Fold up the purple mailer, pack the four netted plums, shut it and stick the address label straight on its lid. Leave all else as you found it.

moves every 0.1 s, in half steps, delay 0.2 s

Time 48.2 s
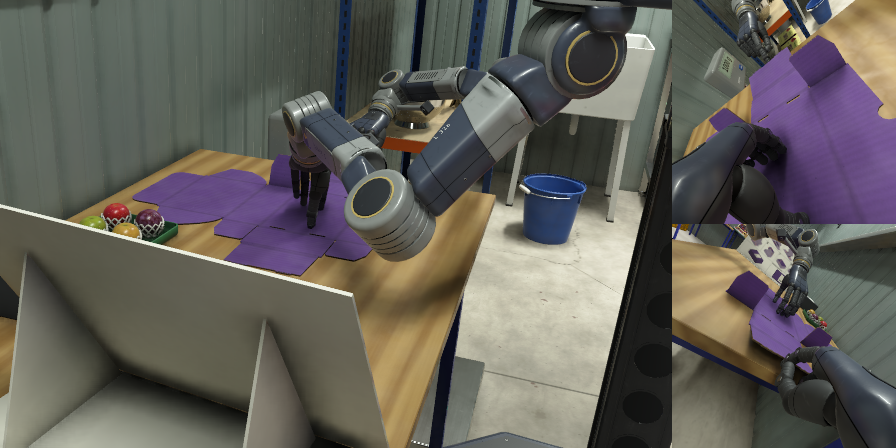C523 R522624637481592466456462419000t533578595i528603624m505540564r490537559l478537554e595572628 L496621553495600501489501401073t515496624i521408625m504409625r488408622l473409609e520583456

R484460455i500506498
R479460442502500499500i500506498e527518493
R474470426507500497500e527520491
R472482414510500494500e518522486
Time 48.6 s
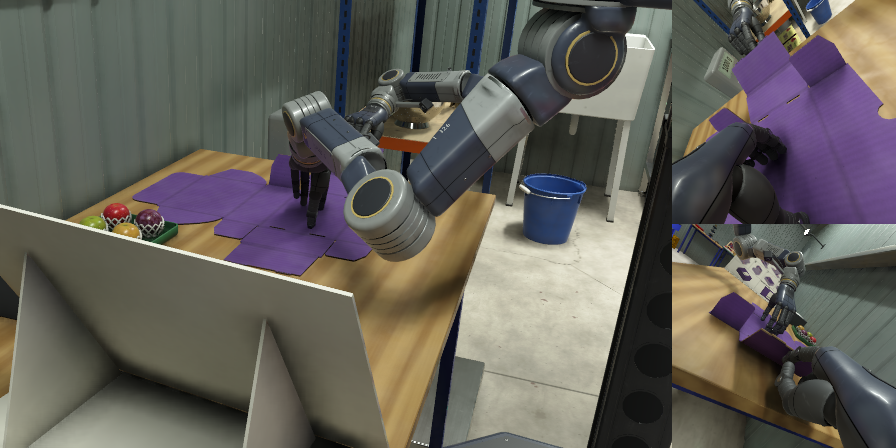C523 R519617628478589459458454422000t533578595i529611621m505540564r490537559l478537554e597575626 L496621553495600501489501401073t515496624i521408625m504409625r488408622l473409609e520583456

R469492407512500493500e508524482
R468498405513500495500i501502498e500520483
R471502417509500496500e494514485
R477504434e490510487
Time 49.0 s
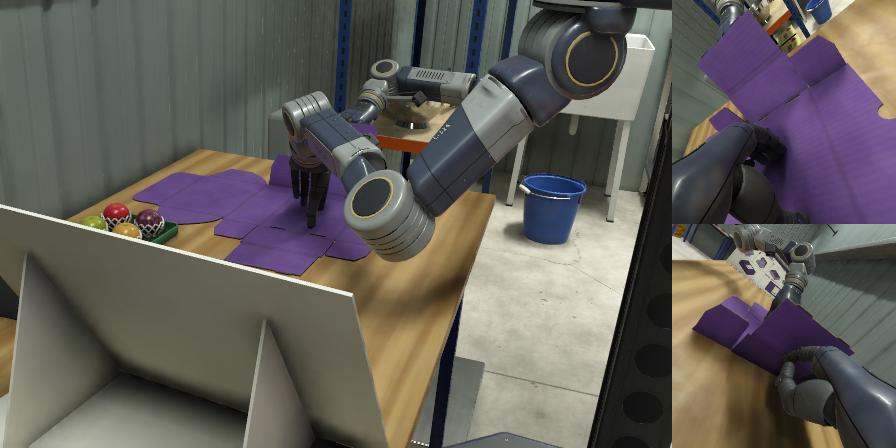C523 R513614609482593467456462419000t533578595i528611621m505540564r490537559l478537554e601580624 L496621553495600501489501401073t515496624i521408625m504409625r488408622l473409609e520583456

R484506450502500499500
R488506464i501501500
R493504481
Ri500501500
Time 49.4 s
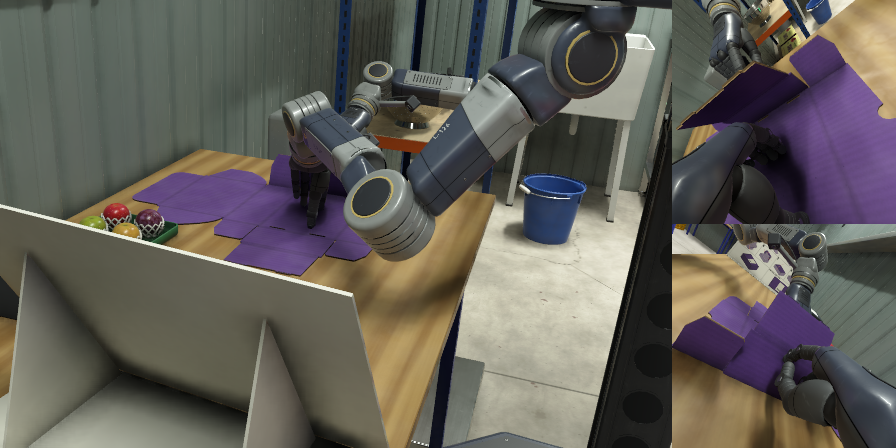C523 R508615596484594470455466417000t533578595i529611620m505540564r490537559l478537554e599582621 L496621553495600501489501401073t515496624i521408625m504408625r488408622l473409609e520583456

hold
hold
R509480527505500496500i500501500
R518460555509500494500
R523450566510500494500
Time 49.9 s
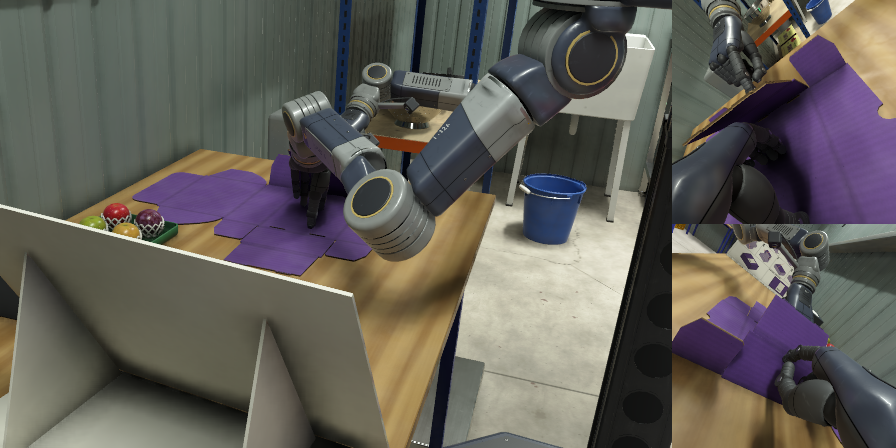C523 R508615595483594470456466417000t533578595i529611621m505540564r490537559l478537554e599583620 L496621553495600501489501401073t515496624i521408625m504408625r488408622l473409609e520583456

R523446566512500493500i500500501e507456538
R521434563516500491500i500499500
R519424557518500491500
R517418553520500490500i500499500
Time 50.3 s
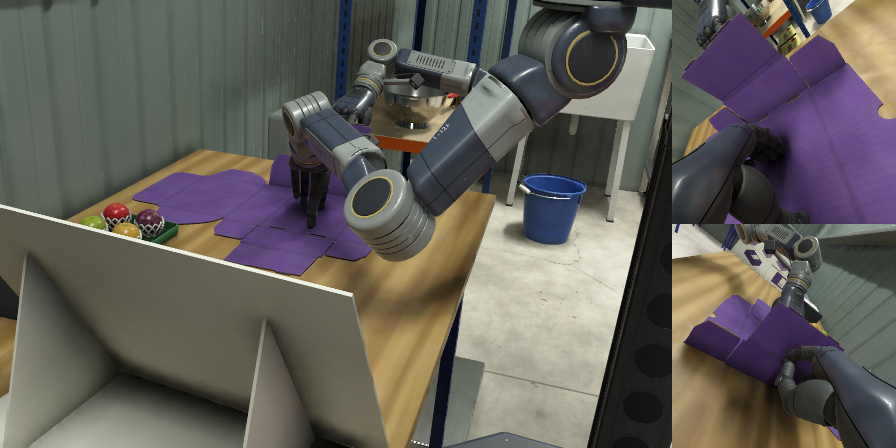C523 R513605609488597477454474415000t533578595i529612621m505540564r490537559l478537554e600576627 L496621553495600501489501401073t515496624i521408625m504408625r488408622l473409609e520583456

R516424550519500488500
R509454529
R503484507504500499500
hold
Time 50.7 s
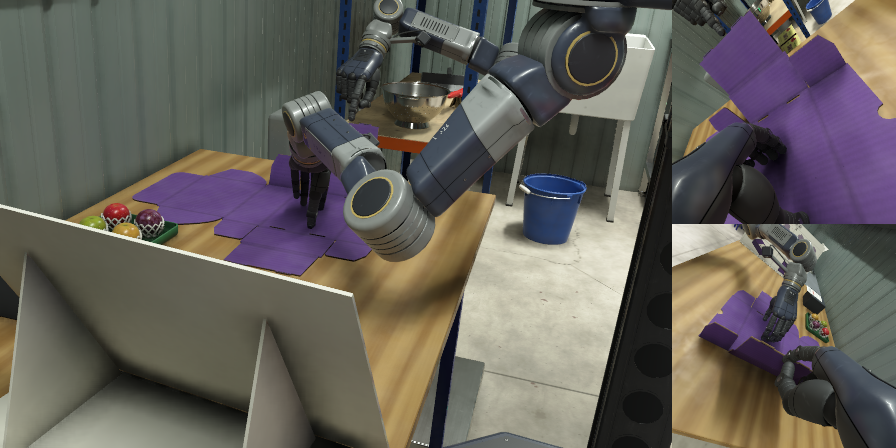C523 R517588622495599491453490413000t533578595i529610621m505540564r490537559l478537554e599563635 L496621553495600501489501401073t515496624i521408625m504408625r488408622l473409609e520583456

hold
hold
Rt499493508i499499501m500499504r500500501
Rt497473523i496498502m500500523r500496511l501498504
Rt490439531i494496502m499526552r499510545l501498527
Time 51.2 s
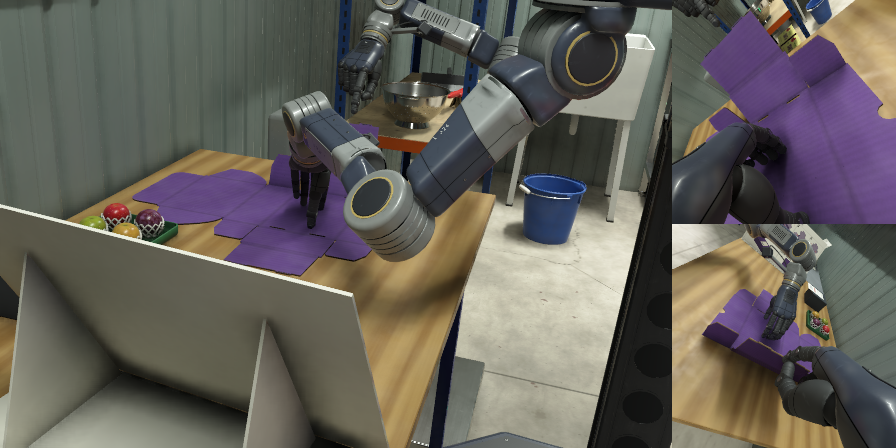C523 R518586623495600492453491412000t533578595i529610621m505540564r490537559l478537554e599562635 L496621553495600501489501401073t515496624i521408625m504408625r488408622l473409609e520583456

Rt487425521i493496502m499559554r497547561l498521550
Rt486440507m499557535r498570547l493560544
Rt490465496m500537509r499560517l493566520
Rt495484496m500519500r500526501l498541499
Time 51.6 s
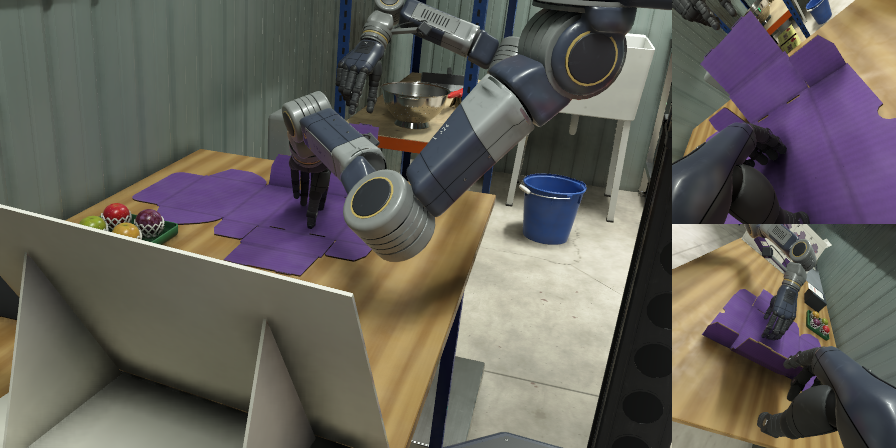C523 R518586623495600492453491412065t523512628i522607624m504577623r488561616l477544597e599562635 L496621553495600501489501401073t515496624i521408625m504408625r488408622l473409609e520583456

Rr500510498l499517494
Rl500507496
R496498491t500501501i500498501m500499500r500501499l499504498e499494503 L499518492
R484494455504502499500e494498500 L498490490
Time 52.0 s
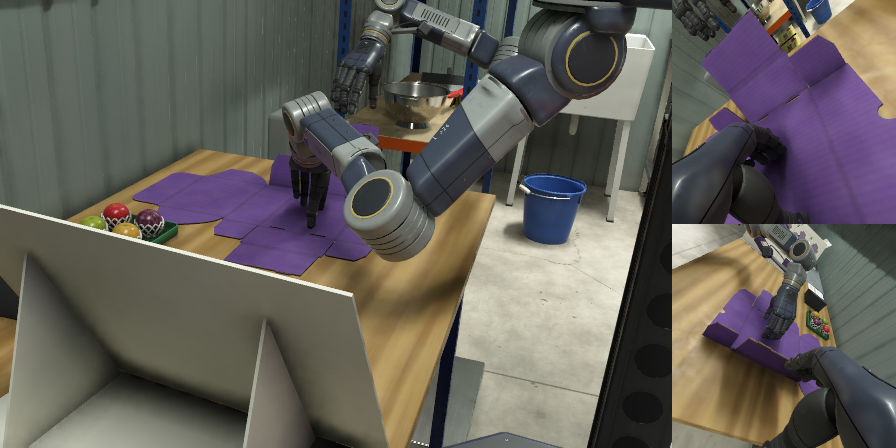C523 R518586623495600492453491412096t515488623i521606624m504605626r488605622l473600605e599562635 L496621553495600501489501401073t515496624i521408625m504408625r488408622l473409609e520583456

R474490415506502500500t500504501i500496501m500497500r500496500l500499500e485504495 L499460481
R471488395509502501500t500506502i500498501e475504493 L502452452504500499500t500502500i501500500m500499500r500499500l499496499
R474486394509504501500t500512503i500495501m500497500r500495500l500497501e467500492 L506466420504502499500t500504500i500497500m500497500r500497500l499495498
R474490394507504501500t499503501i500498501m499500500l500499501e459498490 L511484405504502499500t500506500i500495500m500495500r500495500l499494497
